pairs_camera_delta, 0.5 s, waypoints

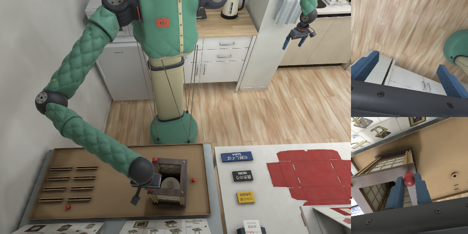R -112 304 827, 3 57 82, -100 -6 7, 20. L 806 -489 1322, 3 57 82, -97 21 -11, 110. Base. Camera 1146, -3 -57 -82

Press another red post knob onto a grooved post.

R: position x=+0 y=+2 z=+4 rotation rx=-0.1 ry=+0.0 rz=+0.0 grip=-20 | L: position x=+0 y=+0 z=+0 rotation rx=+0.0 ry=+0.0 rz=+0.0
